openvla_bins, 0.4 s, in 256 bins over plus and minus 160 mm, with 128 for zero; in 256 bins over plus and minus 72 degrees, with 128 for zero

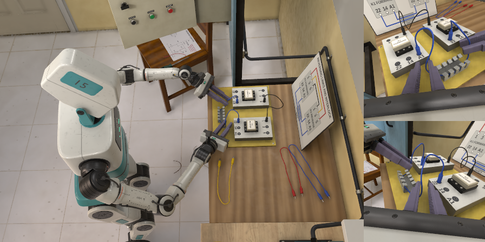R 224 15 1936, 51 -55 66, 86 39 -34, 20. L 229 -102 2007, 82 54 19, -42 79 -44, 20. Base. Camera 1708, -11 -53 -84

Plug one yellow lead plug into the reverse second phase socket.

124 131 122 128 128 128 41 126 126 127 128 128 128 41 128 128 128
